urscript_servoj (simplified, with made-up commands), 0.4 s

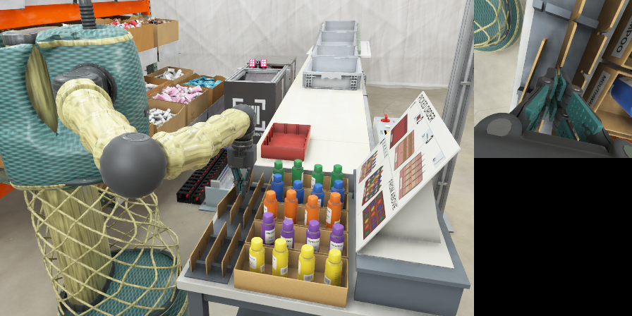R joints 89 63 81 133 -97 -83 -5, 530 -237 59, -1 0 -100, 96 -27 -1, 2. Torso joints 573. Base. Camera 522 -1269 631, -1 91 -41, 100 0 -2
servoj([1.5446, 1.1073, 1.4180, 2.3185, -1.6918, -1.4551, -0.0805])
rq_move(250)
set_torso([0.573])
set_base([0.000, 0.000, 0.0000])

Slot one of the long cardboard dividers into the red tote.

servoj([1.6226, 1.1113, 1.4826, 2.3330, -1.5819, -1.5266, -0.0768])
rq_move(255)
set_torso([0.571])
set_base([0.000, 0.000, -0.0003])
